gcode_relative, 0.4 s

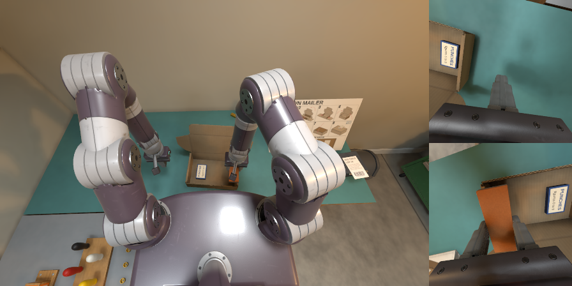R 305 -101 886, 4 0 -100, 9 100 0, 45. L 322 222 912, 0 0 -100, 0 100 0, 0. Base. Head -2 60. Camera 10 -1 1626, 50 -1 -86, -3 -100 0

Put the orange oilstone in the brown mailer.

T1 G91 G1 X9.3 Y28.4 Z-59.2 A0.0 B-0.4 C-0.5 S37.0
T2 G91 G1 X-0.3 Y0.5 Z0.1
